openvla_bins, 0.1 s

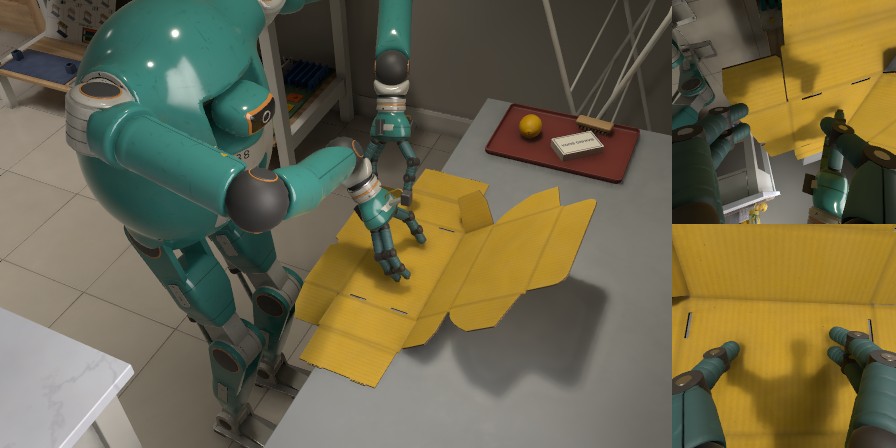R 141 59 1403, 55 77 32, -41 58 -70, 95, tips 0 -57 146, 12 55 147, -12 55 147. L 112 -85 1524, -1 99 16, 73 12 -68, 75, tips 0 48 145, 12 -45 147, -12 -44 146. Base. Camera 1835, -8 -73 -68

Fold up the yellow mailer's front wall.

130 129 127 130 124 131 164 128 128 128 128 127 128 128 127 128 118 135 133 121 135 128 139 128 125 128 128 131 128 128 131 128 128 128 128
